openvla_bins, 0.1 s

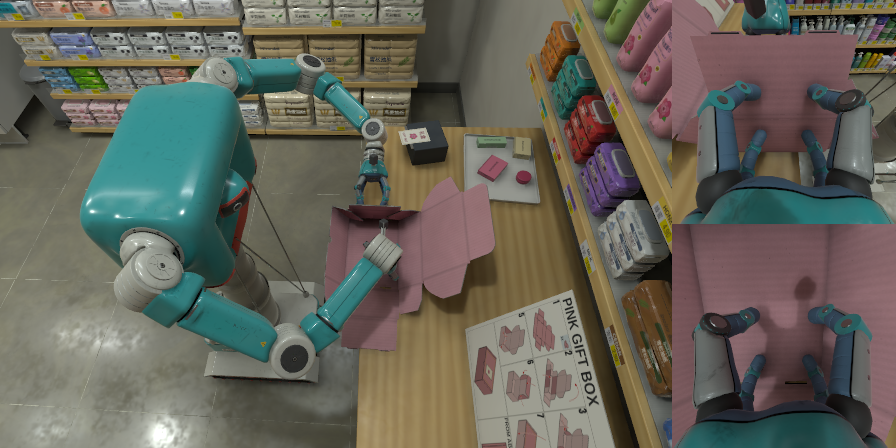R 123 105 1121, 8 18 98, 65 74 -19, 71, tips 0 -42 123, 42 0 123, 0 42 123, -42 0 123. L 101 -53 1151, -5 99 -16, -76 -14 -63, 68, tips 0 41 123, 40 0 123, 0 -40 124, -40 0 123. Base. Camera 1891, -5 -54 -84

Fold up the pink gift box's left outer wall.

128 128 128 128 128 128 163 128 128 128 128 128 128 128 127 127 128 128 128 128 123 132 118 128 129 138 128 128 128 128 128 128 128 128 128 128 128 128 128 128 128
